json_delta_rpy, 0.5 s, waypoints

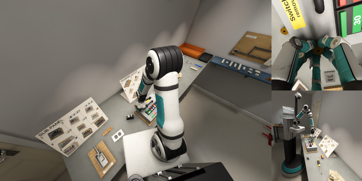R 421 23 119, 0 0 -100, -79 61 0, 19, tips 0 -16 145, 17 -7 146, 12 16 146, -11 13 147, -14 -4 146. Base. Camera 17 169 921, 62 -15 -77, -23 -97 0

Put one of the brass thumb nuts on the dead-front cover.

{"arm": {"position": {"x": -0.5, "y": -1.9, "z": 0.0}, "rotation": {"roll": 0.2, "pitch": -0.3, "yaw": -61.9}, "grip": 0.03, "thumb": {"thumb_x": -1.0, "thumb_y": 18.1, "thumb_z": -10.9}, "index": {"index_x": -30.5, "index_y": 15.0, "index_z": -24.6}, "middle": {"middle_x": -17.8, "middle_y": -27.7, "middle_z": -22.6}, "ring": {"ring_x": 22.0, "ring_y": -20.0, "ring_z": -20.0}, "little": {"little_x": 21.2, "little_y": 6.8, "little_z": -14.1}}, "base": {"forward": 0.7, "left": 0.1, "turn_left": 0.0}}
